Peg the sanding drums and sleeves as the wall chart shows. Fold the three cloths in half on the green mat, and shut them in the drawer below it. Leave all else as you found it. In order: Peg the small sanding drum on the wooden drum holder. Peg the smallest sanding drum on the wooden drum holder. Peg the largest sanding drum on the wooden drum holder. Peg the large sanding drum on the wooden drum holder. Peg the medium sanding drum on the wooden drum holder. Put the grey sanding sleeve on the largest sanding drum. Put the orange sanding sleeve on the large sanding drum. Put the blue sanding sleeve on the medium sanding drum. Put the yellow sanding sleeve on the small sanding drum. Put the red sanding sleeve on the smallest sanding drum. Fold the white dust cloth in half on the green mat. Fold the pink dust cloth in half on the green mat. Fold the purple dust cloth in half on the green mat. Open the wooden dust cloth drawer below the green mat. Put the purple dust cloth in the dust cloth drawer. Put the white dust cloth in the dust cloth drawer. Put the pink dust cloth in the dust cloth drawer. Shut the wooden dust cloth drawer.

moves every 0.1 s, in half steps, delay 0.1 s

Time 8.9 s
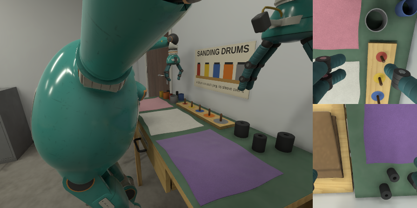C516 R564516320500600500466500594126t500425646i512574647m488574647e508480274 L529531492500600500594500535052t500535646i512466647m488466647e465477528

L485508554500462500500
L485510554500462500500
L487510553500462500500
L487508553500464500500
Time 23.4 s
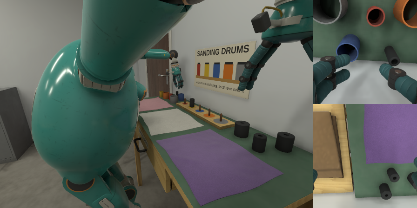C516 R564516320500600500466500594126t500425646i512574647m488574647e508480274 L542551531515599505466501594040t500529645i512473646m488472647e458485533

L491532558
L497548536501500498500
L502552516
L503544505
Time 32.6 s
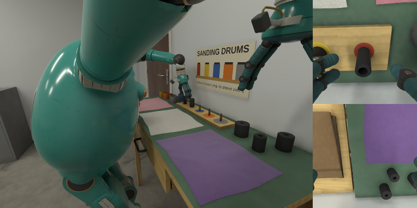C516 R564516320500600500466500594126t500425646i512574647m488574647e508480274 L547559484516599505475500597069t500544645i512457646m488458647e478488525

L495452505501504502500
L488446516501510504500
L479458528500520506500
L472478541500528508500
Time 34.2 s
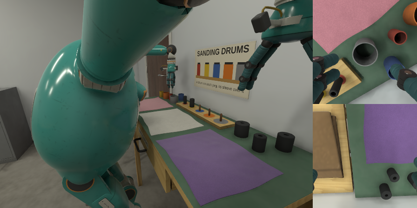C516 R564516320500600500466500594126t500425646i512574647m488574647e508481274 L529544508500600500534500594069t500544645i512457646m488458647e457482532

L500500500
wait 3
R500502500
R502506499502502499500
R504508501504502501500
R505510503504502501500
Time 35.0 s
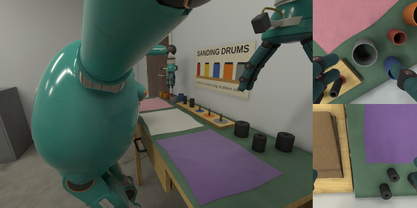C516 R564517320501600500467500594126t500425646i512574647m488574647e508481274 L529544508500600500534500594069t500544645i512457646m488458647e457481532

R505512503504502501500e504508499
R505516503504502501500e505518497
R508518506506502500500e508518498
R510522508509502502500e508520498
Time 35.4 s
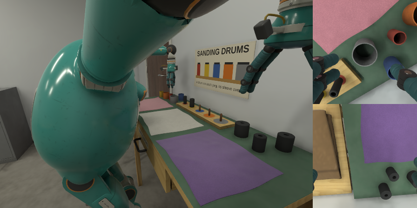C516 R565519320500600504468496595126t500425646i512574647m488574647e509483273 L529544508500600500534500594069t500544645i512457646m488458647e457481532

R511522511509502502500e510520499
R510526516509502502500e513522501
R511526520509502502500e515524502
R514528523509500504500e520524505
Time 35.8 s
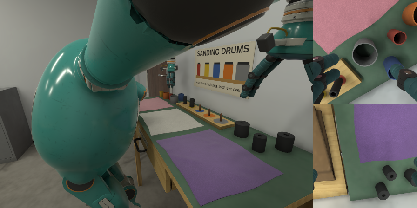C516 R567524323499599510470490595126t500425646i512574647m488574647e511487273 L529544508500600500534500594069t500544645i512457646m488458647e457481532

R516528529509498504500e522526506
R516528535509498504500e525524510
R513532542509498504500e528524511
R514530546509496504500e529520515 Le500500500
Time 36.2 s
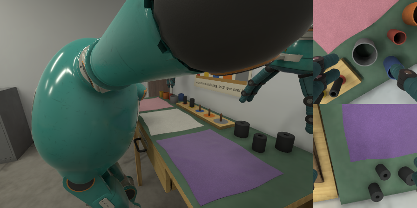C516 R570530329496598517470483594126t500425646i512574647m488574647e516493275 L529544508500600500534500594069t500544645i512457646m488458647e457481532

R513526550509494504500e532514520
R513526555507494504500e535510524
R511524557505492503500e536508526
R510520560504492501500e534506526
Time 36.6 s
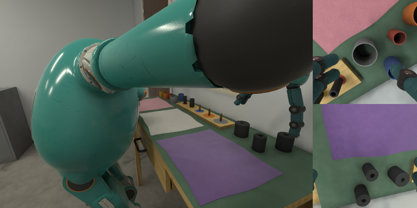C516 R573537340491597523467476591126t500425646i512574647m488574647e523496279 L529544508500600500534500594069t500544645i512457646m488458647e457481532

R508518562502492501500e537500531
R508516562501490502500e535494532
R506514561500488500500e536490536
R503510559498490499500e535482538
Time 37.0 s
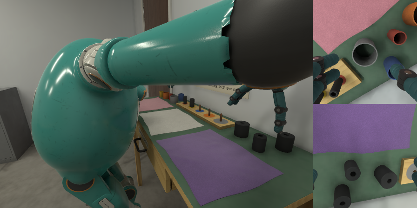C516 R575541353488597523461474588126t500425646i512574647m488574647e531497286 L529544508500600500534500594069t500544645i512457646m488458647e457481532

R502510555496490499500e533480539
R503506551495490497500e528478536
R502504545495490495500e527474538
R501502541493492496500e522470536
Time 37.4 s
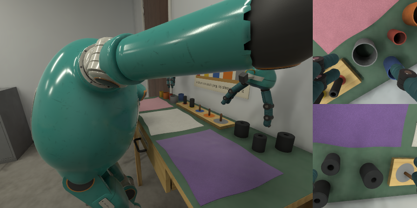C516 R576543365487597520454477586126t500425646i512574647m488574647e539493294 L529544508500600500534500594069t500544645i512457646m488458647e457481532

R502498537493492496500e520468536
R504498532492492494500e518468535
R505498526492494494500e512468530
R505496519492496492500e510466530
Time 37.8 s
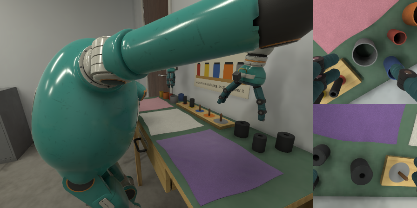C516 R576543373490599513448483584126t500425646i512574647m488574647e543486302 L529544508500600500534500594069t500544645i512457646m488458647e457481532

R504492515492496492500e508466529
R503496512490496494500e507472527
R507492511492496494500e501468520
R506494507494498493500e501472518
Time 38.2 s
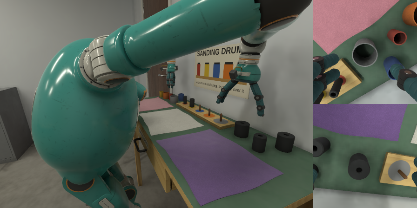C516 R577542377494600506444492583126t500425646i512574647m488574647e545479308 L529544508500600500534500594069t500544645i512457646m488458647e457481532

R505494505494498493500e500476516
R505494503495498495500
R504494501495500497500e501488510
R502498499497500497500e500490508
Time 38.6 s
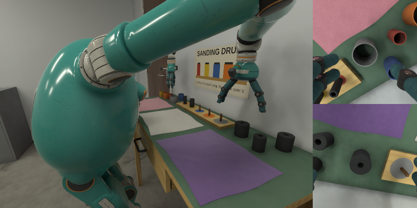C516 R579541378499600502443498582126t500425646i512574647m488574647e545474312 L529544508500600500534500594069t500544645i512457646m488458647e457481532

R502498501e499492504
Re498494501
hold
hold
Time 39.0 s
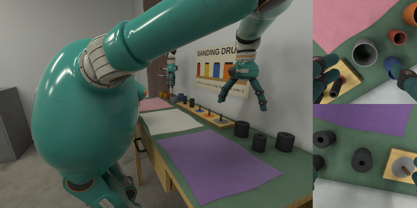C516 R579540378500600500443500582126t500425646i512574647m488574647e545472313 L529544508500600500534500594069t500544645i512457646m488458647e457481532

hold
R500502500t500507500i500494500m500494500
R502504499t500512500i500488500m500488500
R504508501t500511500i500489500m500489500
R504512501t500509499i500490499m500490499
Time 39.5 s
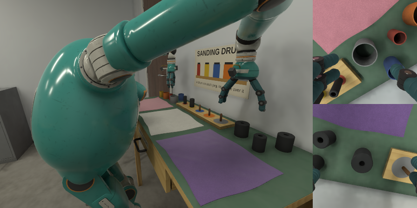C516 R579541378500600500443500582118t500432646i512567647m488567647e545472313 L529544508500600500534500594069t500544645i512457646m488458647e457481532

R507518502t500507500i500489500m500489500
R509522502t500506500i500489500m500489500
R509522502t500506500i500488500m500488500
R509520502t500506500i500489500m500489500
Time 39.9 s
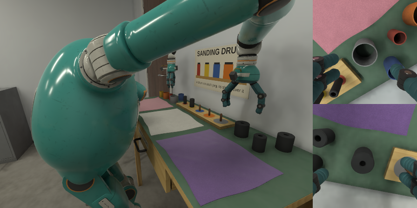C516 R581544378500600500443500582095t500442646i512554647m488554647e546474314 L529544508500600500534500594069t500544645i512457646m488458647e457481532

R508520500t500507500i500490500m500490500
R508522500t500508500i500495500m500495500
R507522502t500509500i500496500m500496500
R505522503t500509500
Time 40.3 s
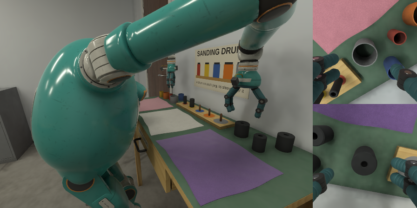C516 R583549378500600500443500582075t500450646i512542647m488542647e547476315 L529544508500600500534500594069t500544645i512457646m488458647e457481532

R504522501t500503500i500494500m500494500
R504522501t500499500i500499500m500499500
R504522501t500503500i500498500m500498500
R504524499t500502500i500502500m500502500
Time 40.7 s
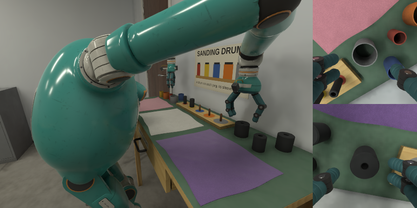C516 R584554379500600500443500582065t500456646i512539647m488539647e548478316 L529544508500600500534500594069t500544645i512457646m488458647e457481532

R502524499
R500522500
R500522500
R500522500
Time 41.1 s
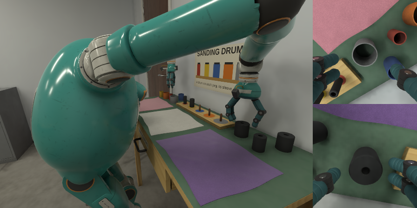C516 R584559379500600500443500582065t500458646i512540647m488540647e549480316 L529544508500600500534500594069t500544645i512457646m488458647e457481532

R500520500
R500516500
R500510500
R500506500
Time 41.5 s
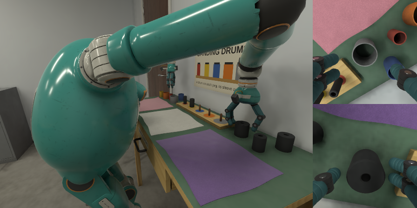C516 R584563379500600500443500582065t500458646i512540647m488540647e550482317 L529544508500600500534500594069t500544645i512457646m488458647e457481532

hold
hold
hold
Rt500508500i500492500m500492500
Rt500512500i500488500m500488500
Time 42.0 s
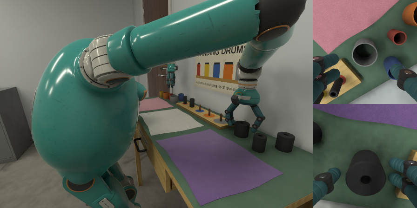C516 R584564379500600500443500582065t500458646i512540647m488540647e550483317 L529544508500600500534500594069t500544645i512457646m488458647e457481532

R502500501t500512500i500488500m500488500
Rt500505500i500497500m500497500
R500500500t500505499i500497499m500496499
Rt500511497i500492498m500491498
Rt500518494i500487496m500486496
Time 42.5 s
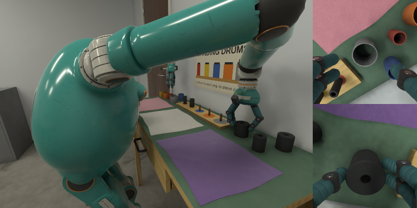C516 R585564379500600500443500582045t500468646i512530647m488531647e550483317 L529544508500600500534500594069t500544645i512457646m488458647e457481532

hold
Rt500518495i500486497m500484496
hold
R502500501t500517495
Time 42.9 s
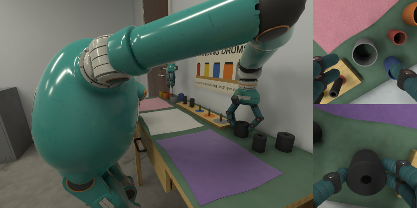C516 R585564379500600500443500582041t500471645i512529646m488530646e550483317 L529544508500600500534500594069t500544645i512457646m488458647e457481532

hold
hold
hold
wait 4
R500490500
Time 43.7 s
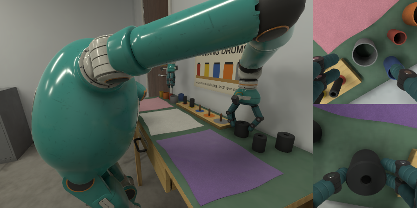C516 R585564379500600500443500582041t500470645i512528646m488530646e550483317 L529544508500600500534500594069t500544645i512457646m488458647e457481532

R500480500
R500470500
R498460501
R500446500
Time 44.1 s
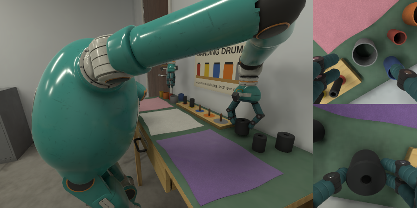C516 R585560379500600500443500582041t500470645i512528646m488530646e550481317 L529544508500600500534500594069t500544645i512457646m488458647e457481532

R499436504
R492438523e496466516
R485448545e502470531
R478470564
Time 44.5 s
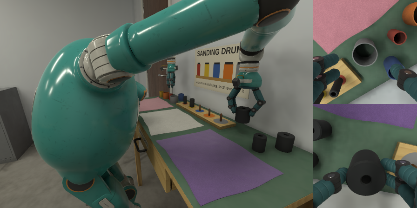C516 R584548381500600501443500582041t500470645i512528646m488530646e548476317 L529544508500600500534500594069t500544645i512457646m488458647e457481532

R474490573
R474500571502500499500
R476504564
R481508553
